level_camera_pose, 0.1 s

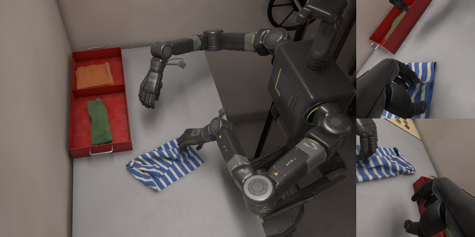R -100 1116 966, -5 99 -13, -37 -14 -92, 40, tips 15 19 124, 21 74 126, 4 75 126, -13 75 122, -28 76 109. L 60 1188 788, -3 100 1, 94 3 -34, 37, tips 15 -21 124, 21 -73 125, 4 -73 125, -12 -73 122, -28 -76 109. Base. Camera 1234, 0 79 62, 100 0 0
R475779492495599487463486408040t500500500i500500500m500500500r500500500l500500500 L515797447497600501594503466037t500500500i500500500m500500500r500500500l500500500 B500500500

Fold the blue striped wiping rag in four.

Ri500501500l500500501 L514797449498600501588503452031t500495499i500501500m500501499r500503500l500504500
